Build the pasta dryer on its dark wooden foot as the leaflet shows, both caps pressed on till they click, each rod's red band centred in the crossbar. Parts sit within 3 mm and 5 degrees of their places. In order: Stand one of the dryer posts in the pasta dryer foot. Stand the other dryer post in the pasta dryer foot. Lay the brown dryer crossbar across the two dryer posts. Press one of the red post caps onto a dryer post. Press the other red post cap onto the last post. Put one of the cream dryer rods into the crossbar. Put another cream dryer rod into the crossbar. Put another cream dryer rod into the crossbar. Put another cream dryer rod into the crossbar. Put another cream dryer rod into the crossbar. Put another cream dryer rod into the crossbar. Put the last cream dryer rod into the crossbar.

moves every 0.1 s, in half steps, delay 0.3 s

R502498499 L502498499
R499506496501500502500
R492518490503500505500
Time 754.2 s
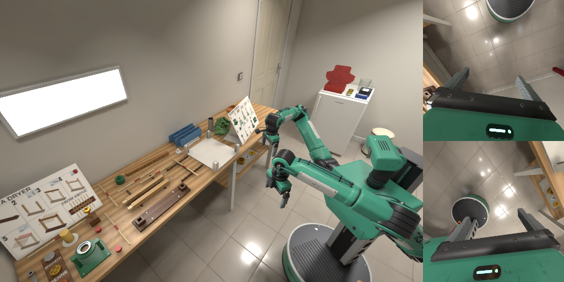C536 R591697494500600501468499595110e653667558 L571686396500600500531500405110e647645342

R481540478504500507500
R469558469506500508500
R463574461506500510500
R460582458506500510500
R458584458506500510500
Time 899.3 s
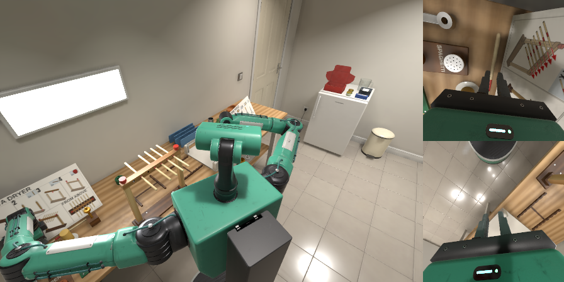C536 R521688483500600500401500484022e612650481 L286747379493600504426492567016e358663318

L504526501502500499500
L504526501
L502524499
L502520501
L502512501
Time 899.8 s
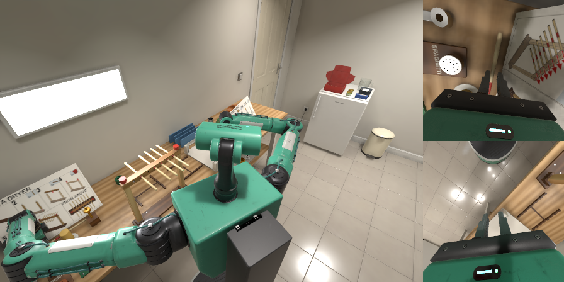C536 R521688483500600500401500484022e612650481 L286753379495600505425493566016e358666320

hold
hold
L502496499500500500484
hold
hold
hold
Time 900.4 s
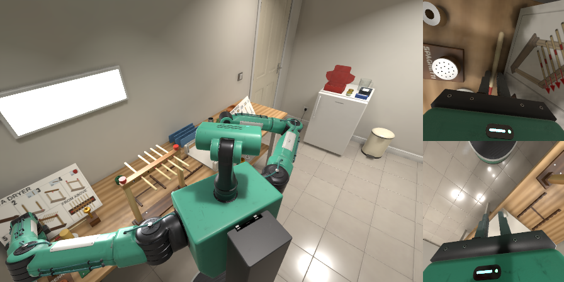C536 R521688483500600500401500484022e612650481 L286756379495600505426493566016e358667321

hold
hold
L504478499
L504456499
L502428499500502500500
L504408499500506500500e501466482
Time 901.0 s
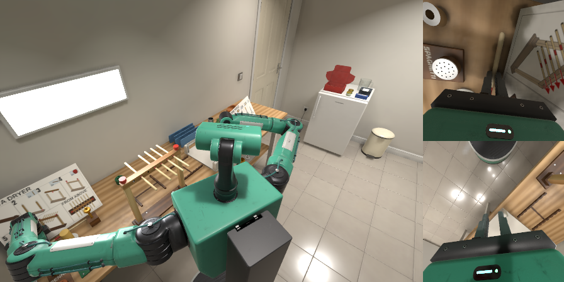C536 R521688483500600500401500484022e612650481 L286755379495600505426493566009e358667321

L505394503500508500500
L506386508500508500500
L507386512498510499500
L508386517498512499500
L515390529499516498500
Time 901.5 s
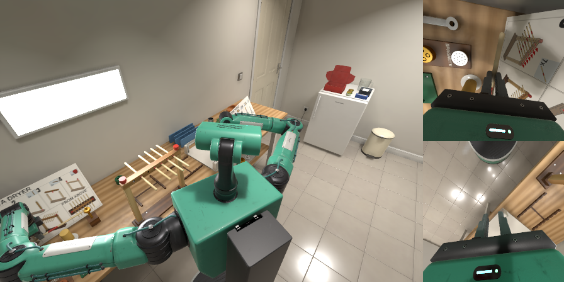C536 R521688482500600500401500484022e612650481 L287731380494600506429492570009e358659315

L520396543501520498500e496468530
L530412560499526498500
L538428574499530498500
L549452588499536498500
L556474592501538498500
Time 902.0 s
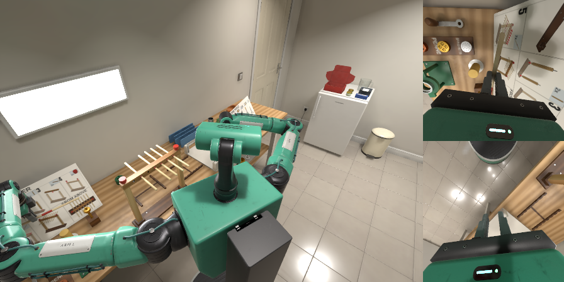C536 R521688482500600500401500484022e612650481 L289707387496600505439493579009e358653317

L564488592501538498500
L567494589500538500500e498494553
L570496585500538500500e501494552
L573494582500540500500e503490551
L573490576500538500500
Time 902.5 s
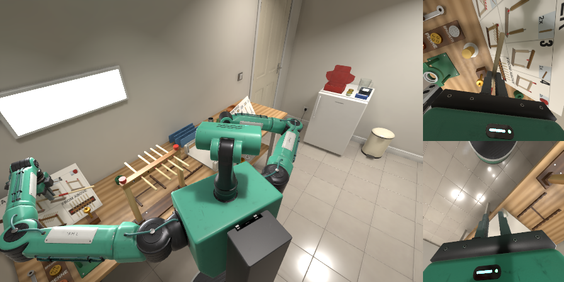C536 R521688483500600500401500484022e612650481 L303698410500600505467495594009e357650329

L573484574500538500500
L575480568500538500500
L576476564500540500500
L576470558499538502500e508482548
L581464555499540502500
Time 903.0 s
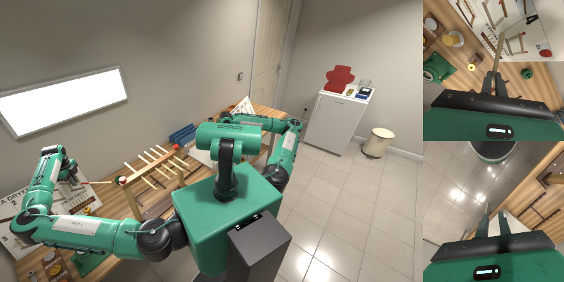C536 R521688483500600500401500484022e612650481 L322696431501600504502496600009e358648341

L580458548499538502500
L581454545498540501500
L583448539498540501500
L583446531498538499500e513474535
L580448517500532500500e511470528
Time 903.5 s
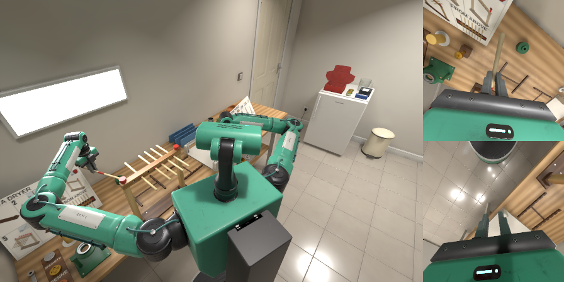C536 R521688483500600500401500484022e612650481 L342688446501600503537497593009e359644351

L569456506500526500500
L553470496498520499500
L536482489498512499500
L519492491500506500500
L508496494
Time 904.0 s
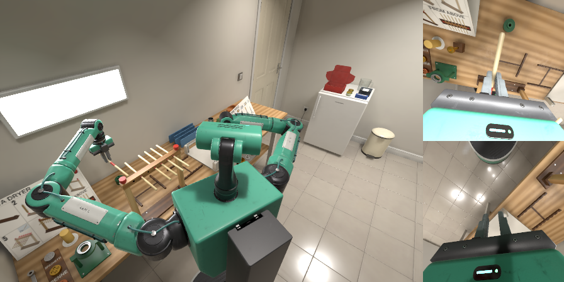C536 R521688483500600500401500484022e612650481 L362675451500600501564499577009e362637358

hold
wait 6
L501500496
L499500496
hold
hold
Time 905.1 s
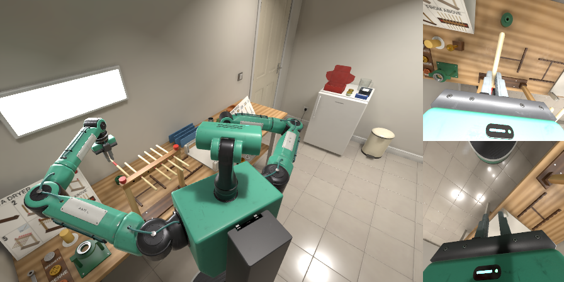C536 R521688483500600500401500484022e612650481 L365674450501600501566499575009e362637357

hold
L506496493500500500507
L511496489
L514496485
L514498485
L517498484498500499507
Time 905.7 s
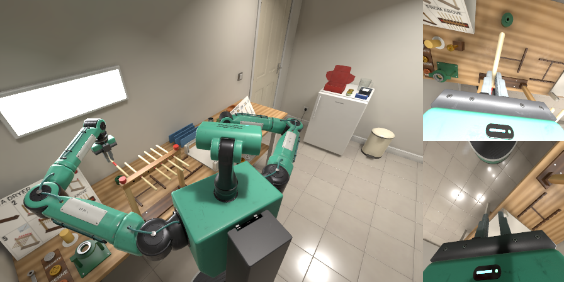C536 R521688483500600500401500484022e612650481 L365675450501600501566499575009e362637357

L519498482
L522498481
L525498478
L530498473
L533498470
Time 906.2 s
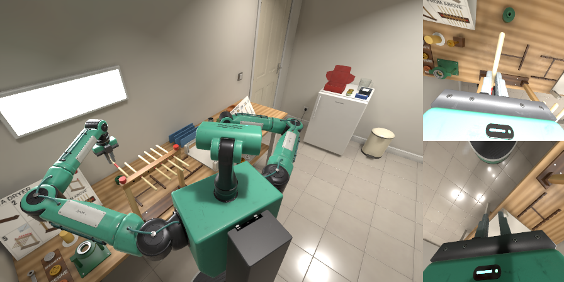C536 R521688483500600500401500484022e612650481 L369674446501600500566499575009e361637354

L541498463e496498476
L548498459e497496474
L551498456e497500474
L549498455e497500474
L549498455
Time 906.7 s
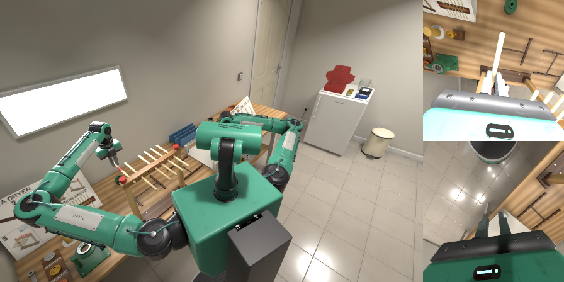C536 R521688483500600500401500484022e612650481 L378674438500600501566499575009e360637347

L549500457
L548500459
L541498463
L533498471
L522498481
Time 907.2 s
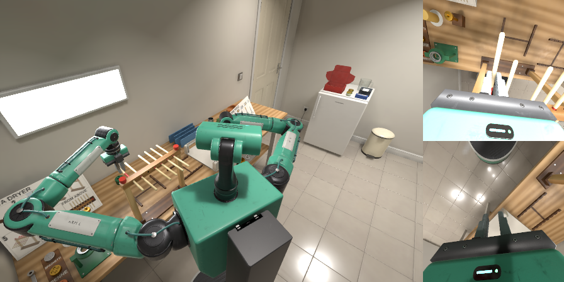C536 R521688483500600500401500484022e612650481 L389675428500600501566499575009e359638341

L511498489
L506498493
hold
hold
hold
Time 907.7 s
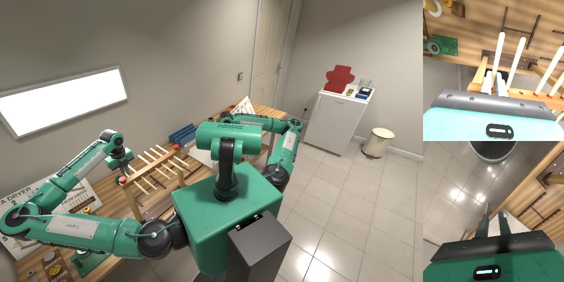C536 R521688483500600500401500484022e612650481 L396674422501600501566499575009e359638338

L501498498502500501513
hold
L501498498500500500500
hold
hold
hold
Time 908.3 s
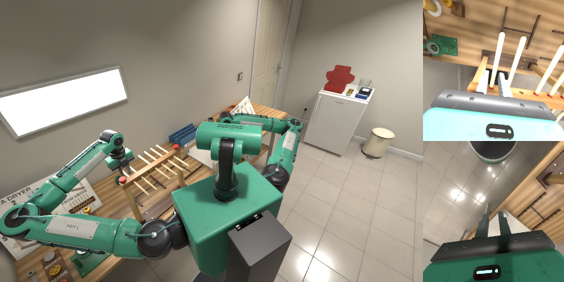C536 R521688483500600500401500484022e612650481 L396674422501600501566499575022e359638337

R486488490501506498500 L502484499
R470478480500512494500 L502464499
R448464469499520487500 L501440498e506474510
R432454461500528484500e396444532 L499424498e508466510
R423444456503534482500e389406520 L499416496e510462515
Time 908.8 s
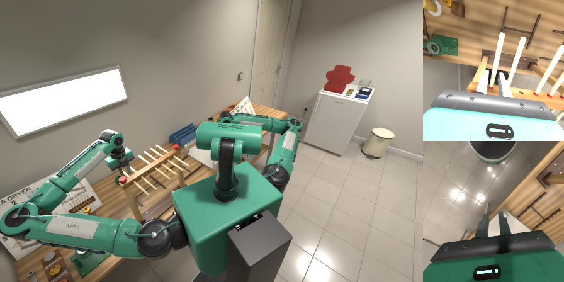C536 R520687482500600500401500485022e611649482 L397674422501600501566499575022e359638338

R427442456505536483500e393394504 L501420496e513458512
R433440457507536483500e399390491 L501434496499500502500e513456506
R441442459509534484500e403404482 L503456497e509468505
R445442465510534484500e410406472 L502478499
R453446469510534484500e420416466 L502494499
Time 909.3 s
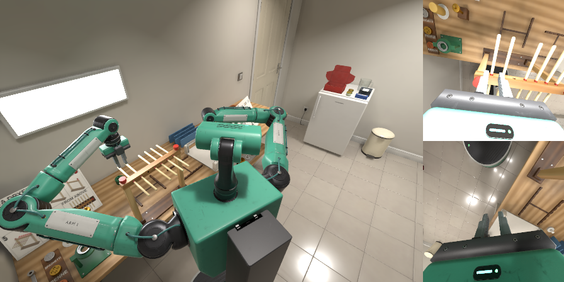C536 R501674472516599499402516514022e582626487 L396653422501600501566499576022e362627340

R458446470514536485500e429410454
R468448473516534486500e436418452 L502498499
R477450477518532488500e449430451
R486452482519532491500e459428443
R497456487523532492500e473438447
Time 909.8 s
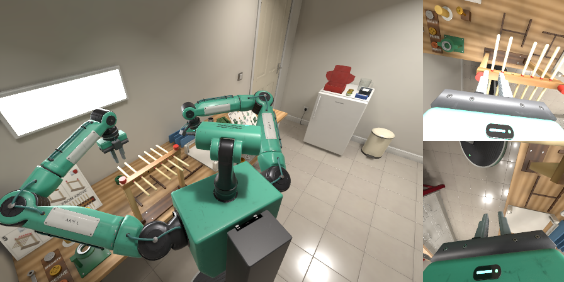C536 R489661464529596502413526543022e564607479 L396649422500600500566500575022e362625340

R506458491525532492500e483452456
R518462496524530494500e495464465
R531466502526530497500e509464467
R544470508529528500500e525452453
R557474513531528502500e539450448
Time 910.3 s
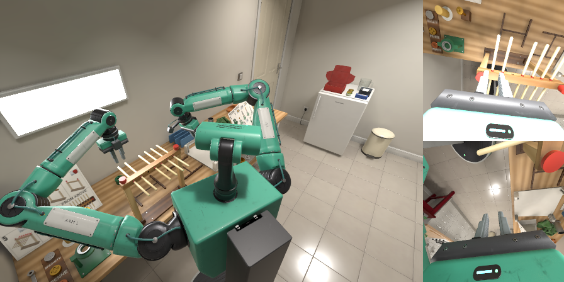C536 R485649460540591509433522570022e555589466 L396649422500600500566500576022e362625340

R570476517530526504500e555462459
R581482524530524504500e569478473
R595490532529524506500e587498492
R606494537529522508500
R613498541528520510500
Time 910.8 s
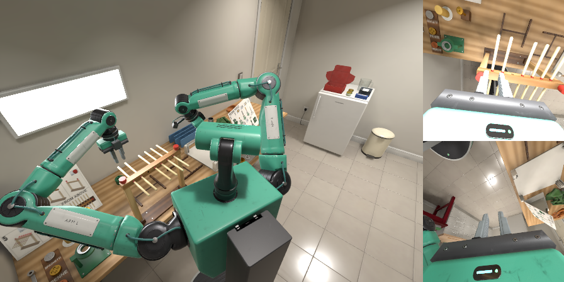C536 R497642462544587521453502588022e564578454 L396649422500600500566500576022e362625340

R614502539528516512500
R614506539526514511500e617532488
R611508540524512511500e620554501
R609510540520510510500e619578513
R609514542520508512500e619600520
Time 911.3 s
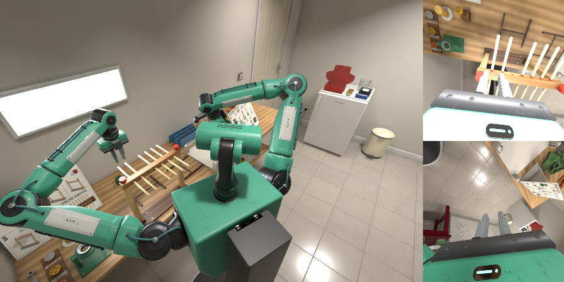C536 R523642472542583535472475593022e591580452 L396649422500600500566500575022e362625340

R610516544518508511500e618616515
R609516542518506511500e610626507
R604516538516506509500
R596514534514504508500e587610476
R572510526511504505500e561580475
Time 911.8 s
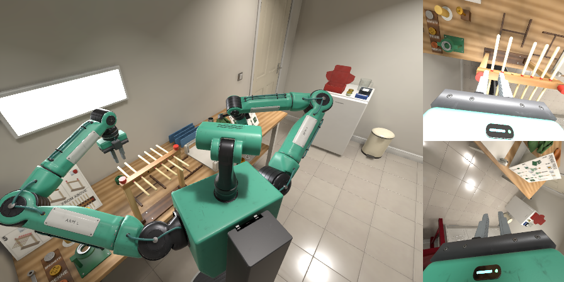C536 R554645484537580548485454588022e629608453 L396649422500600500566500576022e362625340

R545506516507502504500e536550481
R523502508
R510498503502500499500
hold
R501498498
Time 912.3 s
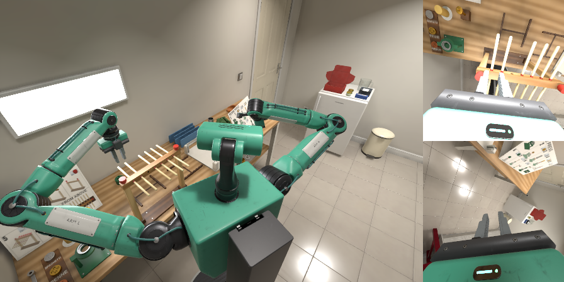C536 R573649492533577555491445583022e644628448 L397649422500600500566500576022e362625340

hold
hold
hold
B500499500
B500496501
B500492503
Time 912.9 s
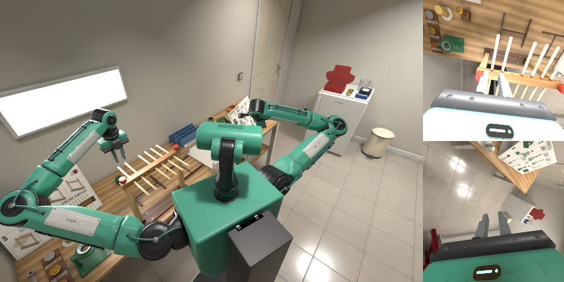C536 R573649492533576555491444583022e644628448 L397649422500600500566500576022e362625340

B501488505
B501484506
B501479507
B501475509
B502471511
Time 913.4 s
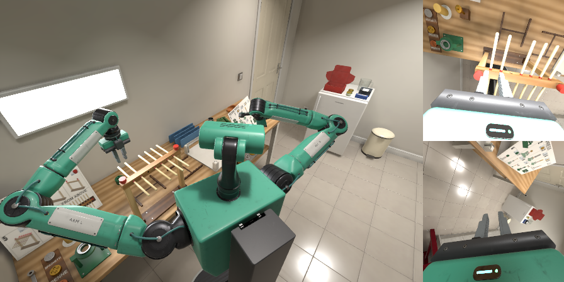C536 R575649494533576556490444582022e646628451 L399649422500600500565500576022e365625340

B502467512
B502462514
B503459515
B503456516
B503452517
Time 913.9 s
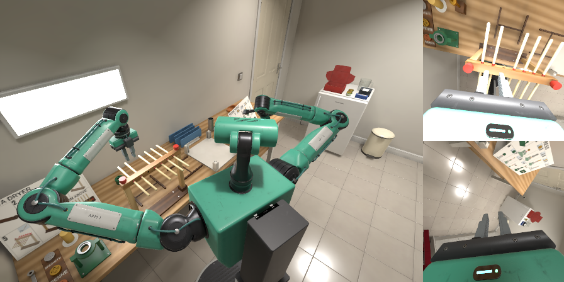C536 R582649504531576557487444582022e654628462 L408650426500600500562500578022e376625342

B503449519
B504446520
B504443521
B504439522
B505437523
